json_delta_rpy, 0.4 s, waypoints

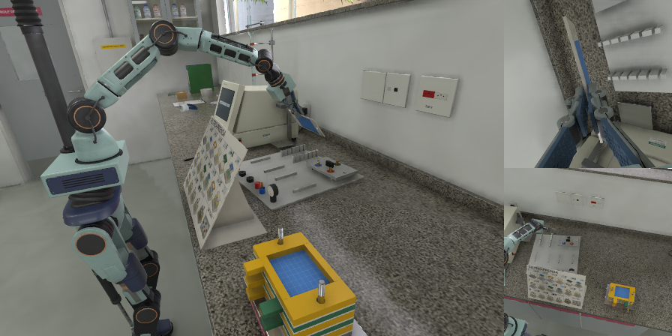R 817 37 216, 59 15 -80, -80 -7 -60, 3. Base. Camera 268 -1025 498, 27 87 -41, 95 -32 -7

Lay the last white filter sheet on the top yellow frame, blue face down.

{"arm": {"position": {"x": -92.3, "y": -99.0, "z": 46.3}, "rotation": {"roll": 7.3, "pitch": -4.6, "yaw": -2.4}}}
